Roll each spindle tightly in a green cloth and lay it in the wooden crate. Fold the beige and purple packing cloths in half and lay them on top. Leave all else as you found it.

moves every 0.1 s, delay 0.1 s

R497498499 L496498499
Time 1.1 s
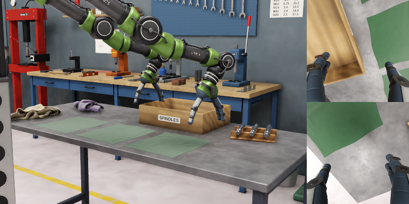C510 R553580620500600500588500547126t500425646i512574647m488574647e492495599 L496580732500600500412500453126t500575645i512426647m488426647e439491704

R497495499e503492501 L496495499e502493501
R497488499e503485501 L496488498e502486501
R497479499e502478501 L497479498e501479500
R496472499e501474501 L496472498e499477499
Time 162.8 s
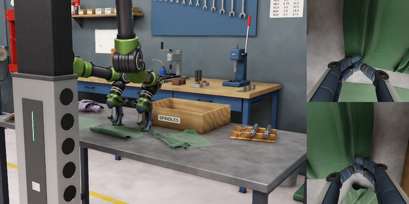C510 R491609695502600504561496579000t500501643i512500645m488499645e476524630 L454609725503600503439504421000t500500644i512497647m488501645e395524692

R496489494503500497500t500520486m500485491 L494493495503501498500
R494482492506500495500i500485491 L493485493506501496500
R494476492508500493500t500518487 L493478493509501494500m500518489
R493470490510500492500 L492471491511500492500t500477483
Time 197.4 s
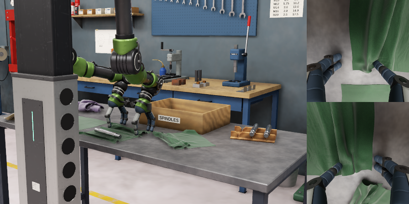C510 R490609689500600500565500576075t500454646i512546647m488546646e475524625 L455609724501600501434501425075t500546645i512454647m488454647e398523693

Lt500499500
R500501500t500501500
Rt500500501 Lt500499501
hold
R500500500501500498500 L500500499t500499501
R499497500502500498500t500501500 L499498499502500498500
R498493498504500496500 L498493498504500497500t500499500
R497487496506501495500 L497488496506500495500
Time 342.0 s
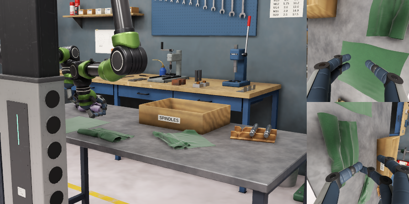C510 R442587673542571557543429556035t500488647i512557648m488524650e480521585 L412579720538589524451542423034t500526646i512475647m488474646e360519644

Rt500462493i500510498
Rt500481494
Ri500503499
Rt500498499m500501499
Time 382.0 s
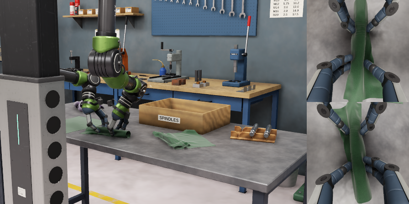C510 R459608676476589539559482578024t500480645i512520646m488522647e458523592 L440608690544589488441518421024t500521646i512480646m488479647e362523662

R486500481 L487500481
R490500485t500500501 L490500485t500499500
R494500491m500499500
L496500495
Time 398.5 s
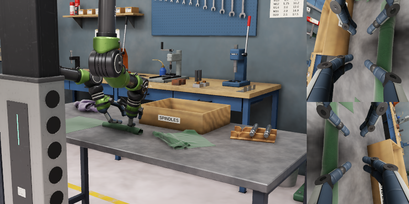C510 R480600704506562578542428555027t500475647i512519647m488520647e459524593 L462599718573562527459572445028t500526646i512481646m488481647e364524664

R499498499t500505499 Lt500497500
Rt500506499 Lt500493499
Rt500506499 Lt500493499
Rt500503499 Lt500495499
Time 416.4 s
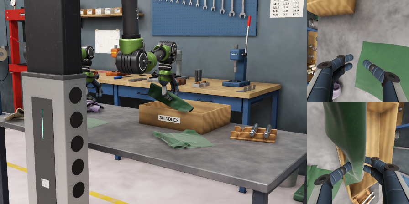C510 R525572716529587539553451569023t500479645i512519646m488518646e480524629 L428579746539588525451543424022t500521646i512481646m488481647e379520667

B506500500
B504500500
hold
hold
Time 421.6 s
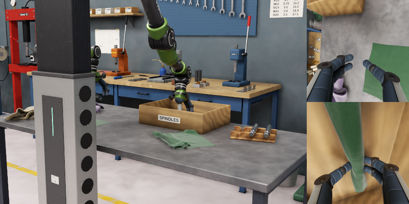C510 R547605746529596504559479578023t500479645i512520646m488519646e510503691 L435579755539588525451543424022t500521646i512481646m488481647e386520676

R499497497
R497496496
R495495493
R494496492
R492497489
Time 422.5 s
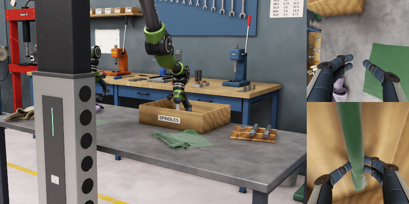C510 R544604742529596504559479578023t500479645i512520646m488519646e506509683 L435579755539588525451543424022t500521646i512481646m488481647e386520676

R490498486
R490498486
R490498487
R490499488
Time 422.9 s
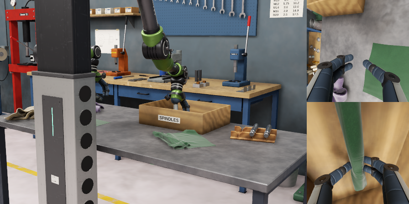C510 R540604738529596504559479578023t500479645i512520646m488519646e503513677 L435579755539588525451543424022t500521646i512481646m488481647e386520676

R491500489
R493501491
R495501493
R497500495
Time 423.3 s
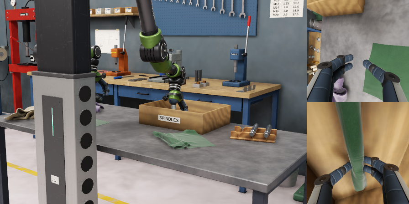C510 R538605735529596504559479578023t500479645i512520646m488519646e501516672 L435579755539588525451543424022t500521646i512481646m488481647e386520676

hold
hold
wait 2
R499501499m500482494
Rt500517493i500488495m500488496
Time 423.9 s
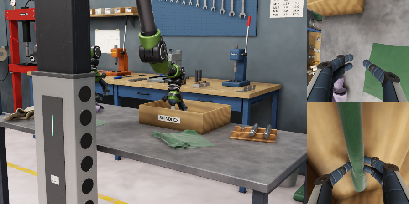C510 R537605734529596504559479578023t500479645i512520647m488519646e500516671 L435579755539588525451543424022t500521646i512481646m488481647e386520676

R499501499t500503498i500499498m500500499
Rt500493501i500507500m500508501
R500500499t500491501i500508500m500509501
Rt500490502i500508501m500509501
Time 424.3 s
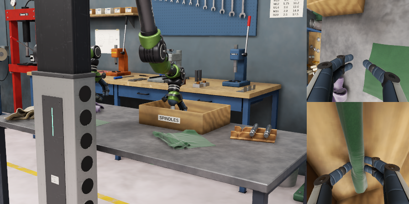C510 R537606734529596504559479578025t500479644i512521646m488520646e500516671 L435579755539588525451543424022t500521646i512481646m488481647e386520676

Rt500494501i500504500m500504500
Rt500495501m500501500
Rt500495501
hold
Rt500495501
Rt500494501
R499499498
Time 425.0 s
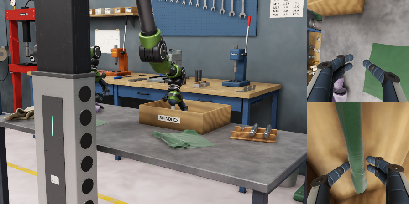C510 R537605734529596504559479578039t500472645i512528646m488528646e501516671 L435579755539588525451543424022t500521646i512481646m488481647e386520676

R500496498
R500492497
R502487497
R503482497t500502500
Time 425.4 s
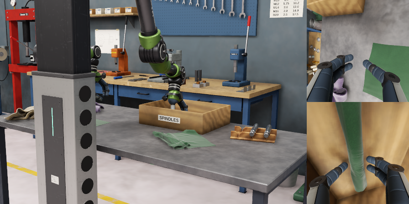C510 R537604734529596504559479578044t500467646i512528646m488528646e500517671 L435579755539588525451543424022t500521646i512481646m488481647e386520676

R505479496t500504499
R506479496502500500500
R507481495504500502500
R507484494508499504500t500501500
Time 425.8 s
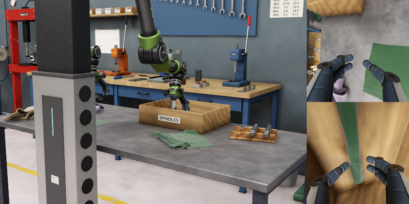C510 R539598733529596505559478578041t500470645i512528646m488528646e500518668 L435579755539588525451543424022t500521646i512481646m488481647e386520676

R508488494513499507500
R507491494516498509500
R507492494518498510500
R506493494518498510500
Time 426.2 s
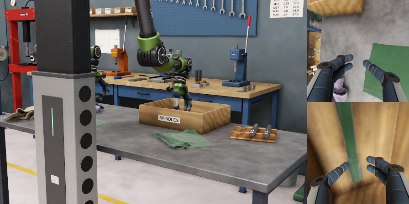C510 R541594731521596518560473575040t500471645i512528646m488528646e499520661 L435579755539588525451543424022t500521646i512481646m488481647e386520676

R506493494518498509500
R505494495515498508500
R504495496512499506500
R503497497508499504500
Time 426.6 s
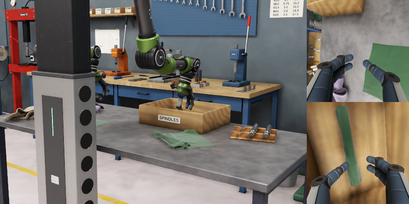C510 R543592730510593537561465571040t500471645i512528646m488528646e498522653 L435579755539588525451543424022t500521646i512481646m488481647e386520676

hold
R500499499
hold
hold
R499494499500500498500
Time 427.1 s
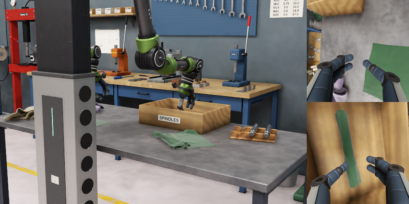C510 R543591730507591542562463569040t500471645i512528646m488528646e498522651 L435579755539588525451543424022t500521646i512481646m488481647e386520676

R498488499500500496500
R496480499500501494500
R494474498499501491500
R490469496499501489500
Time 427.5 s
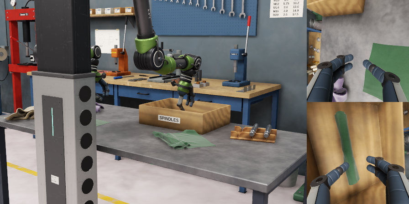C510 R543587730512590541561461569040t500471645i512528646m488528646e497523650 L435579755539588525451543424022t500521646i512481646m488481647e386520676

R485468494498501488500
R477474489498501491500
R470482486498500494500
R466490482498500496500
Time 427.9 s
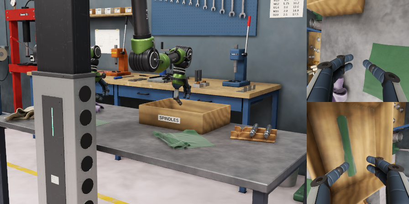C510 R538578728523589539556455569040t500471645i512528646m488528646e492524645 L435579755539588525451543424022t500521646i512481646m488481647e386520676

R464494481498500497500
R466495481498500497500
R469496483
R474496486499500498500
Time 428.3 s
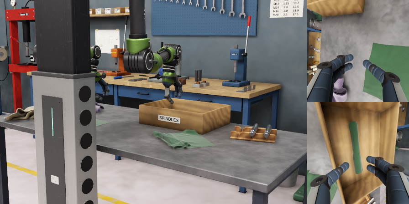C510 R528576723526589537555455570040t500471645i512528646m488528646e486525637 L435579755539588525451543424022t500521646i512481646m488481647e386520676

R480498489
R487498493
hold
hold
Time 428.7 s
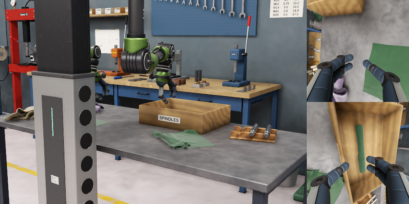C510 R521575719528589537554454571040t500471645i512528646m488528646e484524631 L435579755539588525451543424022t500521646i512481646m488481647e386520676

hold
R500500499
hold
B499498500
B496491500
B492482500
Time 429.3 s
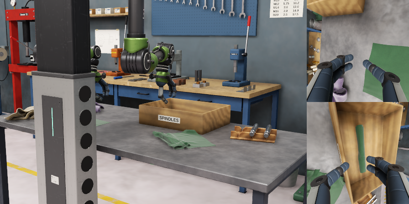C510 R521575719527589536554454571040t500471645i512528646m488528646e484524631 L435579755539588525451543424022t500521646i512481646m488481647e386520676

B487471500
B482462501
B477454501
B474447501
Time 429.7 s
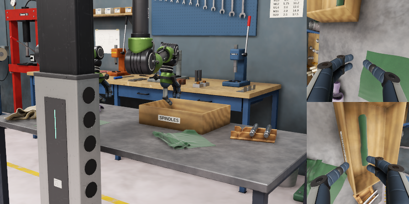C510 R527575707527589536554454571040t500471645i512528646m488528646e489524620 L441579743539589525451543424022t500521646i512481646m488481647e391520665

B472442500
B471438501
B470436501
B470435501
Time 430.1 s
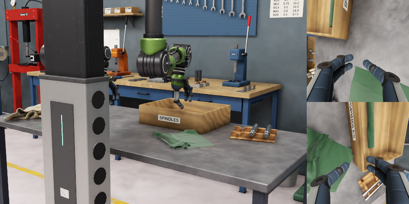C510 R539575683527589537554454571040t500471645i512528646m488528646e501524598 L453579719539588525451543424022t500521646i512481646m488481647e403520643

B470437500
B471440500
B473444501
B476449501
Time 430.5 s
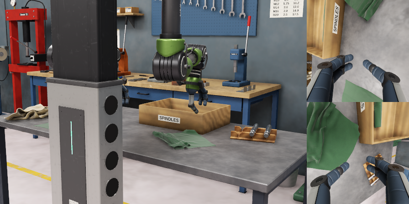C510 R551575660527589537554454571040t500471645i512528646m488528646e514524572 L465579697539588526451543424022t500521646i512481646m488481647e416520617

B479456501
B483465500
B488474500
B492484500
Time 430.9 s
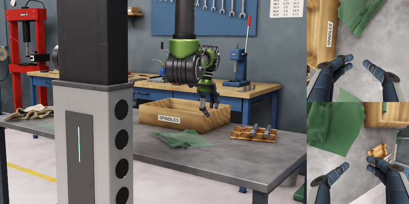C510 R561575640527589537554454571040t500471645i512528646m488528646e524524554 L475579676539588526452544424022t500521646i512481646m488481647e426520599

hold
hold
hold
hold
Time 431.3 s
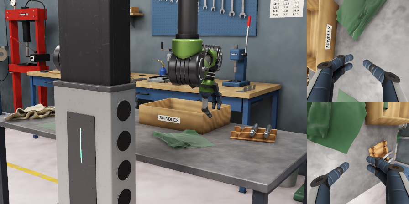C510 R562575638527589537553454571040t500471645i512528646m488528646e526524550 L476579674539588526452543424022t500521646i512481646m488481647e428520595

hold
hold
hold
hold
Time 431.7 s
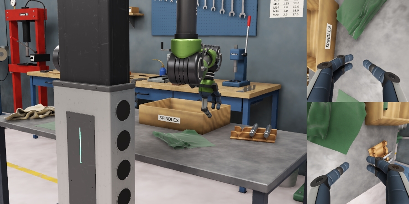C510 R562575639527589537553454571040t500471645i512528646m488528646e526524550 L476579675539588526452543424022t500521646i512481646m488481647e428520595

hold
hold
L504502500500501501500t500505500i500495500m500495500
L511504499501502502500t500513500i500486500m500487500
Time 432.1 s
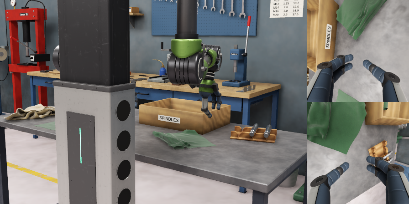C510 R562575638527589537553454571040t500471645i512528646m488528646e526524550 L476579674539588526452543424023t500521646i512481646m488480647e428520595

L520506499501504504500t500515500i500485500m500485500
L527509498502505505500
L534511499502506506500
L538513499502507507500
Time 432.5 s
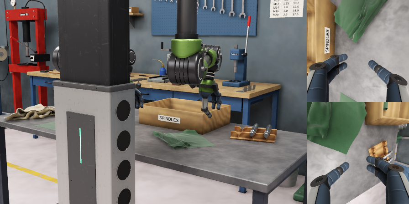C510 R562575638527589537553454571040t500471645i512528646m488528646e526524550 L482581674536590525447542427051t500535646i512467646m488466647e426521599

L540513499503507508500
L541514498503508508500
L541514498503508508500
L541514498502508508500
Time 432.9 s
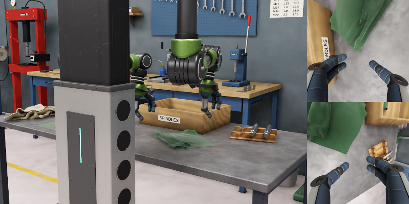C510 R562575639527589537553454571040t500471645i512528646m488528646e526524550 L495586674530592525437539433053t500536646i512465646m488465647e428523609

L541514498502507508500
L541514498502507508500
L541514499502507507500
L540514499501507507500
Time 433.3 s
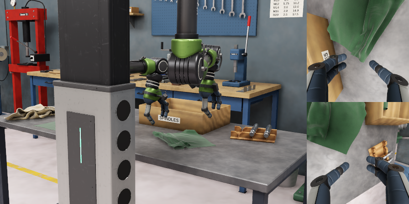C510 R562575639527589537553454571040t500471645i512528646m488528646e526524550 L509591674523594526428534439053t500536646i512465646m488465647e437524620

L539516501498506508500
L539517502493505509500
L539519504490504509500
L538520505489503509500
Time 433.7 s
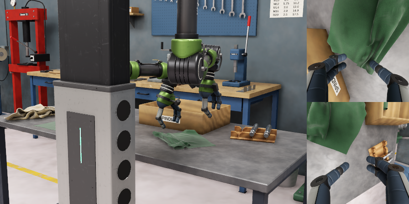C510 R562575638527589537553454571040t500471645i512528646m488528646e526524550 L522597674516596521422525443053t500536646i512465646m488465647e451524628

L532522505489502509500
L524522503489501508500
L514521502490501507500
L505518500492500506500
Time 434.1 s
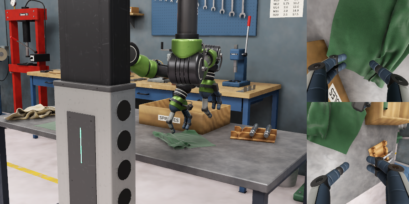C510 R563575639527589537553454571040t500471645i512528646m488528646e526524550 L532604676506599509419510443053t500536646i512465646m488465647e471517639

L500513500494500504500
L498508499
L499504499499500500500
L499502499
